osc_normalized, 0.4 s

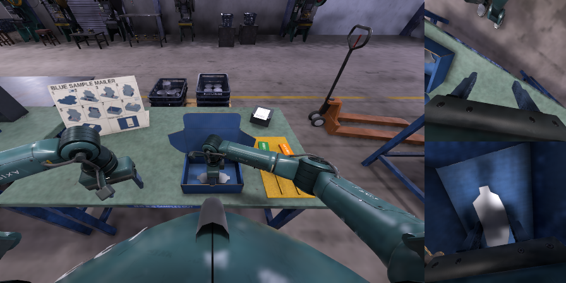R 442 -4 15, 0 -1 -100, 100 0 0, 55. L 313 273 161, 1 0 -100, -34 94 0, 77. Base. Head 0 46. Camera 110 0 586, 70 0 -72, 0 -100 0

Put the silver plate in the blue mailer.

[0.003, -0.001, -0.013, 0.003, -0.005, -0.001, -0.23, 0.000, 0.000, 0.000, 0.000, 0.000, 0.000, -0.41, 0.000, 0.000, 0.000, 0.000, 0.000]
